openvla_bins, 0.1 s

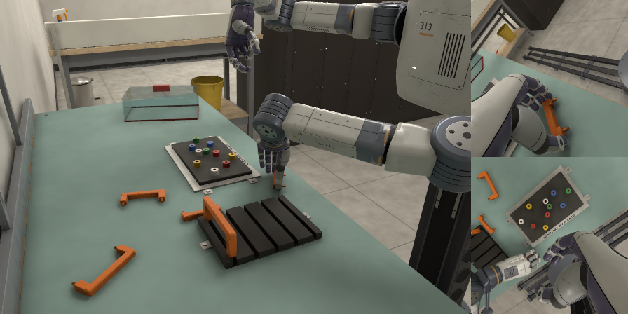R 35 -240 915, 42 82 -40, -46 57 68, 41, tips 15 19 124, 24 74 125, 6 76 125, -10 40 66, -21 39 59. L 106 48 913, 1 89 46, -12 46 -88, 63, tips 16 -8 125, 21 -86 125, 4 -86 125, -12 -79 122, -27 -81 109. Base. Camera 470, -1 -90 -44

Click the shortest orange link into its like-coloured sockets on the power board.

125 135 123 129 162 118 112 128 125 129 128 130 129 128 130 129 128 128 129 129 128 128 122 120 122 124 129 148 129 128 128 128 128 128 128 128 128 128 128 128 128 128 128 128 128 128 128
